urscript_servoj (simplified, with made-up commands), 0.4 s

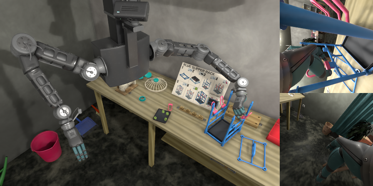R joints 20 134 -67 143 1 -12 105, 288 -445 250, 0 0 -100, 100 0 0, 96, tips 15 -12 123, 21 106 124, 4 106 125, -13 107 122. L joints 52 71 -71 65 146 -47 -142, 601 523 182, 68 5 -73, -6 100 1, 18, tips 16 -25 124, 15 -70 125, 7 -45 63, -10 -43 56. Torso joints 461. Base. Camera 945 -468 1078, -66 40 -63, 54 84 -3
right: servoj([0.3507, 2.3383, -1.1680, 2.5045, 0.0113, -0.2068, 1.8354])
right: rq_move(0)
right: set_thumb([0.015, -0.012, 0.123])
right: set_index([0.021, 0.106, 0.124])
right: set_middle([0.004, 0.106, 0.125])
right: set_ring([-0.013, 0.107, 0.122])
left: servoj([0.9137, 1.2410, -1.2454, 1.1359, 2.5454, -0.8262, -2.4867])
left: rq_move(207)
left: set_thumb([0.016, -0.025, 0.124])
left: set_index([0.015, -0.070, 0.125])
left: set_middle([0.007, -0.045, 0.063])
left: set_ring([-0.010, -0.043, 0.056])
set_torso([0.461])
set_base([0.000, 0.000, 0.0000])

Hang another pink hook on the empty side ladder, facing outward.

left: servoj([0.9137, 1.2406, -1.2456, 1.1349, 2.5461, -0.8268, -2.4872])
left: rq_move(173)
left: set_thumb([0.016, -0.015, 0.124])
left: set_index([0.016, -0.079, 0.125])
left: set_middle([0.007, -0.044, 0.067])
left: set_ring([-0.010, -0.042, 0.060])
set_base([0.000, 0.000, 0.0001])
